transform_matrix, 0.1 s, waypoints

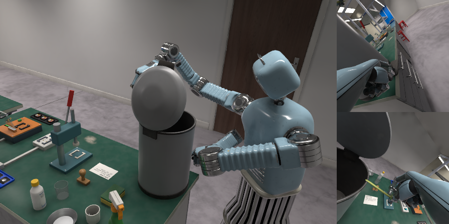R 521 -388 399, 0 0 -100, 94 34 0, 1, tips 16 80 126, 26 96 127, 7 98 127, -10 64 58, -22 62 51. L 250 -226 35, -6 7 -100, -90 42 9, 0, tips 34 -119 86, 32 -168 127, 6 -63 69, -9 -58 63, -21 -58 57. Camera 732 729 840, -27 -86 -43, -96 27 6
right matrix: -0.340 0.941 0.003 0.521 0.941 0.340 -0.005 -0.388 -0.006 0.002 -1.000 0.399; gripper: 0.001; thumb: 0.016 0.080 0.126; index: 0.026 0.096 0.127; middle: 0.007 0.098 0.127; ring: -0.010 0.064 0.058; little: -0.022 0.062 0.051
left matrix: -0.421 -0.905 -0.065 0.250 -0.906 0.417 0.074 -0.226 -0.040 0.090 -0.995 0.035; gripper: 0.000; thumb: 0.034 -0.119 0.086; index: 0.032 -0.168 0.127; middle: 0.006 -0.063 0.069; ring: -0.009 -0.058 0.063; little: -0.021 -0.058 0.057

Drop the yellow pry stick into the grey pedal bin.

right matrix: -0.337 0.942 -0.004 0.483 0.942 0.337 0.005 -0.301 0.006 -0.002 -1.000 0.399; gripper: 0.000; thumb: 0.017 0.088 0.123; index: 0.024 0.091 0.125; middle: 0.006 0.092 0.125; little: -0.021 0.062 0.051
left matrix: -0.433 -0.896 -0.101 0.250 -0.900 0.423 0.107 -0.224 -0.053 0.138 -0.989 0.028; index: 0.034 -0.161 0.130; middle: 0.006 -0.062 0.069; ring: -0.009 -0.058 0.064
